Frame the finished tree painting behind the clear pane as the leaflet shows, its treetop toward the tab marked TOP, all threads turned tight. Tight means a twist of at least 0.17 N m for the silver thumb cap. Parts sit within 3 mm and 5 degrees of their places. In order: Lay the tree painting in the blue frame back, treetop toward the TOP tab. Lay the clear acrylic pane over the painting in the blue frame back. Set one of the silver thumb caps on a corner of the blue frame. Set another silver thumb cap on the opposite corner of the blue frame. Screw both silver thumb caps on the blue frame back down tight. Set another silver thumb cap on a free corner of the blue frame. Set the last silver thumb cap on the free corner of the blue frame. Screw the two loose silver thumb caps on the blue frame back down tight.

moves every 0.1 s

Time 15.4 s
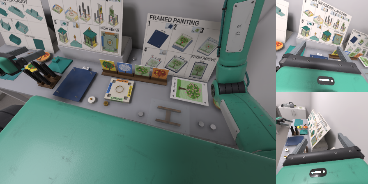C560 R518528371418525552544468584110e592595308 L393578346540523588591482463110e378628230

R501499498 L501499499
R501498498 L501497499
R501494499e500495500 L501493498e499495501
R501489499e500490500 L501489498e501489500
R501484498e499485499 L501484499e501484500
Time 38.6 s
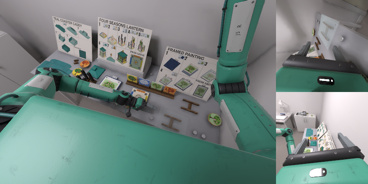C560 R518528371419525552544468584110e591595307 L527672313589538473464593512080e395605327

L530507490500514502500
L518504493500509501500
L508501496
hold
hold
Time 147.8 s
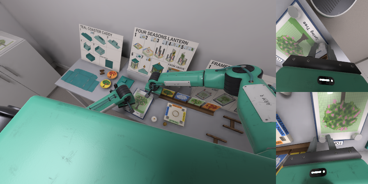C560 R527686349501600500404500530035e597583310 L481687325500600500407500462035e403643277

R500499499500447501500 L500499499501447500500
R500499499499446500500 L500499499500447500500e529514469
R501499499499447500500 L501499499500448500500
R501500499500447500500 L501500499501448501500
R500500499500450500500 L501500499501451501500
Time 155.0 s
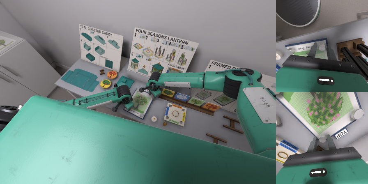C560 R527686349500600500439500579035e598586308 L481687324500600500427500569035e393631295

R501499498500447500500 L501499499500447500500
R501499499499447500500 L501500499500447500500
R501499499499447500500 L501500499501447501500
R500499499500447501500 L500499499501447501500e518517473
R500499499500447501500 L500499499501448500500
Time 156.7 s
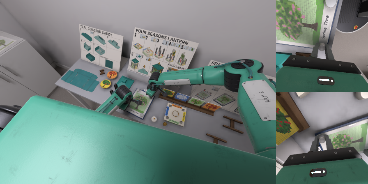C560 R527686349500600500438500421024e594579312 L481687325500600499451499413023e414650263

R500499499501523500500 L501499499501523500500e484493519
R500499499501546500500 L501499500500546500500
R500499499500553500500 L501499500500553500500
R500499499500553499500e501505498 L501499500500554500500
R500499499501553499500 L501499499499554500500
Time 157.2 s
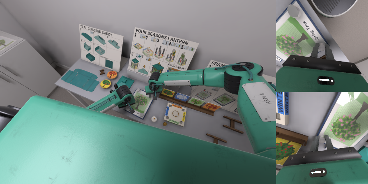C560 R527686349500600500400500496024e596581311 L481687325500600500402500480023e402643277

R500499499501553500500 L500499499499554500500
R501499499501554500500 L500499499500554500500
R501499499501554500500 L500499499500553500500
R501499499500553500500 L500499499499553500500
R501499499500553500500 L500499499499554500500
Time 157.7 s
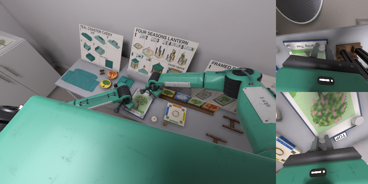C560 R527686349500600500437500577024e598586309 L481687325500600500425500566023e394633294

R501499499501553499500e500507497 L500499499500553500500
R502499499501553499500 L500499499500553500500
R501499499501553500500 L500499499499553500500
R501499499501554500500 L500499499499553500500
R501499499500554500500 L500499499500553500500
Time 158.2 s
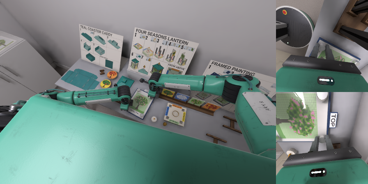C560 R527686349500600500543500590024e599592306 L481687325500600500528500596023e390623307

R501499499500553500500 L500499499500553500500
R500499499501553499500 L501499498500554501500
R500499499501553499500e500510495 L501499498500554501500
R500499499501553500500 L501499498499553500500
R499499499501553500500 L501499499499553500500
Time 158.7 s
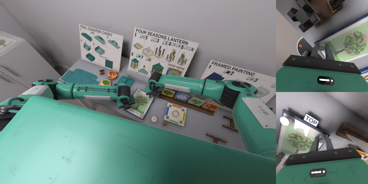C560 R528686349500600500600500510024e600598302 L481687324500600500597500525023e390613317

R499499498501553500500 L501499499500553500500
R499499498500553500500 L501499499500553500500
R498499498500553500500e498512493 L501499499500553500500
R498499498501553500500 L501499499500553500500
R497499499501553500500 L501499499500553500500
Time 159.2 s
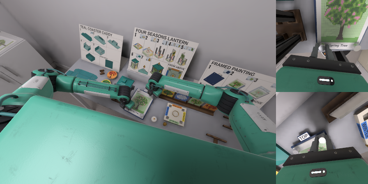C560 R528687349501600500568500426024e600605297 L481687324500600500578500438023e392605325

R497499499500553501500 L501499499500553500500
R498499498500553501500 L501500499500553500500
R498499498501550501511 L501500499500550500511
R498499499501531500500 L501500500500531500500
R499499499500510500500 L500500499
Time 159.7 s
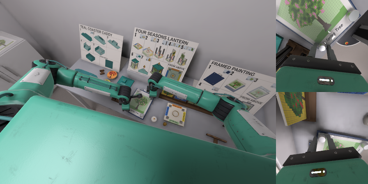C560 R527687349501600500486500401035e599613292 L481687324500600500502500400034e395597332

Re500497503 L499500499500501500500
R500499499500496500500 L499499499500496501500
R500499499500477500500 L500499499500477501500
R500499499500457501500 L501500499500458500500
R500499499500449501500 L500500499501450500500
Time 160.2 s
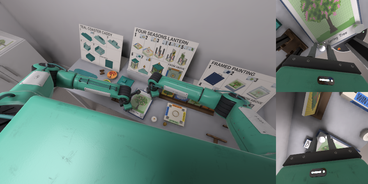C560 R527686349500600500529500404035e600610295 L481687324500600499543499410034e394600330

R501499499500448500500 L499500499501448500500
R500499499499448500500 L500500499500447500500
R500499499499448500500 L501500500500448500500
R501499499500448500500 L500500500501448501500
R501499499500448501500 L500500500501448501500
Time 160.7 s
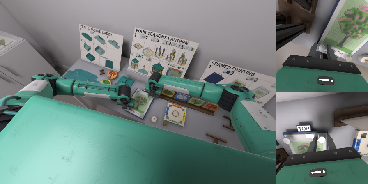C560 R528686349500600500596500473035e600602300 L481687324500600499599500488034e391609322

R501499499500448501500 L501500499501448500500
R500499499500448500500 L500500500501448500500
R500499499500448500500 L500500500500448500500
R500499499499448500500 L501500499500448500500
R501499499499448500500 L500500499500448501500
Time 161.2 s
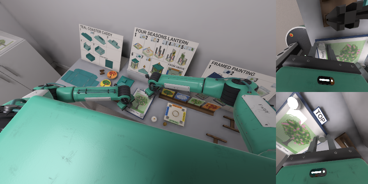C560 R527686349501600500574500567035e600595304 L481687324500600499563500578035e390617313

R501499499500448501500e497486508 L499500499501448501500
R500499499500448501500 L500500499501448500500
R500499499500448500500 L500500499500448500500e503514483
R500500499499448500500 L500500499500448500500
R501499499499448500500 L500500499501448500500
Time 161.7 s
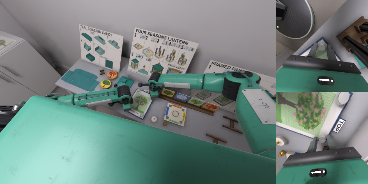C560 R527687349500600500483500598035e598589308 L481688325500600500468500595034e391626302

R501499498500448500500 L500500499500448500500
R500499498500448501500 L501500499500448500500
R500499499499448500500 L501500499501448501500
R500499499499448500500 L500500498500448501500
R501499499500448500500 L500500499500448500500
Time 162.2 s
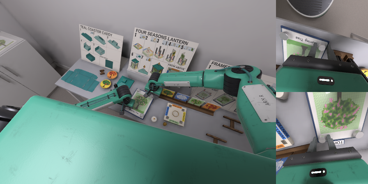C560 R527687349500600500408500538035e596584310 L481688324500600499403500524035e396636288

R501499499500448501500 L501500500501448500500
R501500499499448500500 L501500501501448501500
R501500500500452500500 L501500500501451501500
R500499499500470500500 L500500499501470500500e512509485
L500500499500490500500
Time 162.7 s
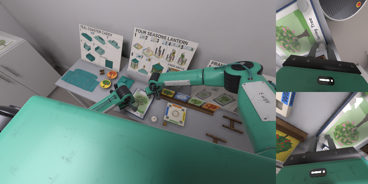C560 R527686349500600500407500463035e595581312 L481687325500600500414500449035e404645274

hold
R500499500500500500465 L499500500500501500465
hold
hold
hold
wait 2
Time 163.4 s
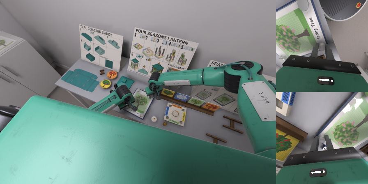C560 R527686349500600500407500463024e595580312 L481687325500600499414500449024e404645274

R500500499500524500500 L500500499501524501500
R500500499500547500500 L501500499501547501500
R500500499501553500500 L501500499500554500500
R501500499501554499500 L501500499499555500500
R501499499500554500500e502507497 L501500499499555501500
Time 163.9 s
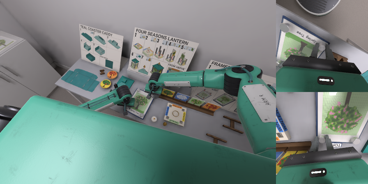C560 R527686349500600500408500538024e597584310 L481687325500600500403500523024e397637287

R501499499500554500500 L501500499500555500500
R501499499500555500500 L501500499500555500500
R501499499501555499500 L501500499500555500500
R501499499501554499500 L500500499500555501500
R501499499501554500500 L500500499500554501500
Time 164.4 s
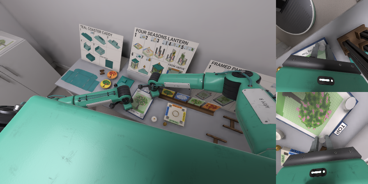C560 R527686349501600500487500599024e598589307 L481687325500600500472500596024e391627302

R501499499501554500500 L500500499500554500500
R501499499501554500500e501509496 L500500499500554500500
R500499499501554500500 L500500499500554501500
R500499499501551500500 L500500499500552501500
R500499499500537500500 L501500498500537500500
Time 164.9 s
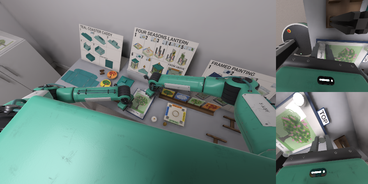C560 R528686349500600500578500563024e600594304 L481687325500600500568500574024e390617313

R500499499500522500500 L501500498500521500500
R500499499500515500500 L501500498500514500500
R499499499501513500500 L501500498500513500500
R499499499501512500500 L501500498500513500500
R499499499500513500500 L501500498499513500500
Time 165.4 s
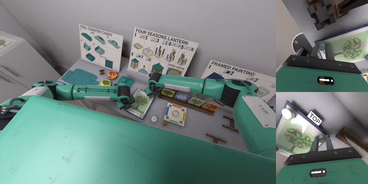C560 R528687349500600500593500537024e600597303 L481687325500600500586500551024e390614316

R499499499500513500500 L501500498499513500500
R499499499500513500500 L501500498500513500500
R499499499500513500500 L501500499500513500500
R499499498500513500500 L500500499500513500500
R499499498501513500500 L500500499500513500500
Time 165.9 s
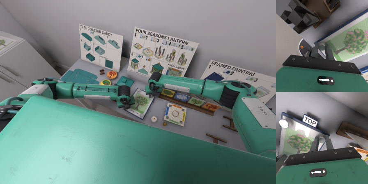C560 R528687349501600500599500511025e600598302 L481687324500600500597500526024e390612318

R499499499501513500500 L501500499500513500500
R499499499500514500500 L501500499500513500500
R499499498500513501500 L501500499500512500500
R498499498500507501500 L501500499500508500500
hold
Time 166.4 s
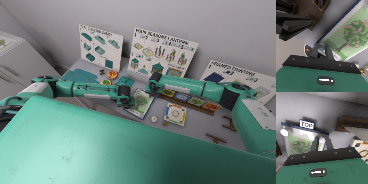C560 R528687349500600500599500489024e601600301 L481687325500600500600500505024e391610320

hold
R498499498500505500500 L501500499500505500500
R498499498500510500500e498500501 L501500499500510500500
R498499498500511500500 L501500499500512500500
R498499499500511501500 L501500499500512500500
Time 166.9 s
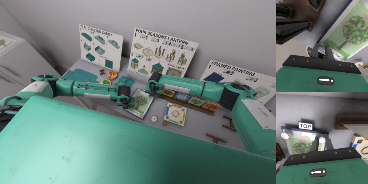C560 R528686349501600500597499478024e600600301 L481687325500600500600500493024e391609321

R498499499500511501500 L501500498500512500500
R498499498500512500500 L501500498500512500500
R498499498500512500500 L501500498500512500500
R497499498500512501500 L501500499500512500500
R497499498500512501500 L501500499500512500500
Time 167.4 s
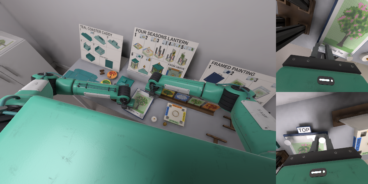C560 R528686349501600500590499457024e601602300 L481687324500600500596500472024e391608323

R497499498501511500500 L501500499500511500500
L501500499500507500500
R497499499500502501500
hold
hold
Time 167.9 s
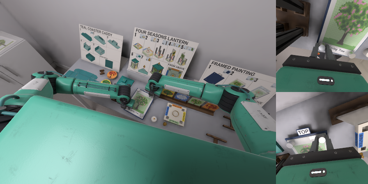C560 R528686348501600500585499448024e601603299 L481687325500600500593500462024e391607324

R498499499500505501500 L501500498500505500500
R498499499500510501500 L501500498500510500500
R498499499500511500500 L501500498500512500500
R498499499501511500500 L501500499500512500500
R498499499501512500500 L501500499500512500500
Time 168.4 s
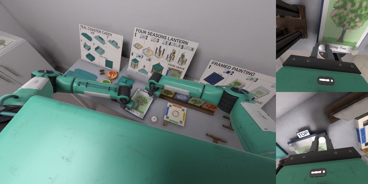C560 R528686348501600500576499435025e601604298 L481687325500600500585500448024e392605325

R498499499500512501500 L501500499500512500500
R498499500500511501500 L501500498500512500500
R498499500500511500500 L501500498500511500500
R498499500501512500500 L501500498500511500500
R498499500501511501500 L501500498500511500500
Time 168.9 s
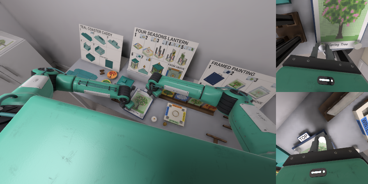C560 R528687348501600500562499422025e600606297 L481687325500600500574500432024e393604326

R499499500500506501500 L501500498500507500500
R499499499500502500500
hold
hold
R499499499500500500521 L501500499500500500521
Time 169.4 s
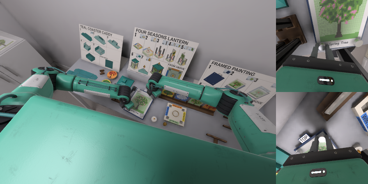C560 R528687348501600500555500417024e600607297 L481687325500600500568500427024e393603327

hold
hold
hold
R501498499
R501494499 L500495498
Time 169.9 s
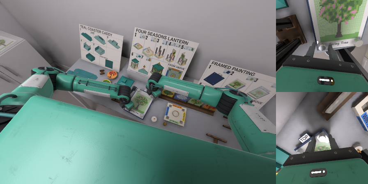C560 R527686348501600500555499417045e600606297 L481687324500600500568500426045e393603327

R501489499 L500490498
R501481498501498501500 L501481499
R501474497502496501504 L501474500501500500504
R502471494505495501500 L501472499505500498500
R503471488509493502507e521486496 L501474499508500495510
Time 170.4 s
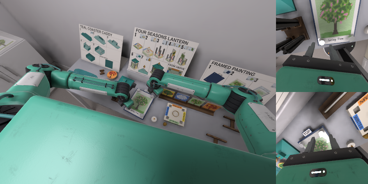C560 R528674346499600506561505421056e605602297 L481675324503600505568502426056e390599328

R505471483513492503500e528486491 L500475499511500493500
R506471480515492503506 L500477499514500492506
R506471478516493503500 L501478499515500492500
R506471479517493503506 L501477499515500492507
R506473480517493502500 L500478499515500492500
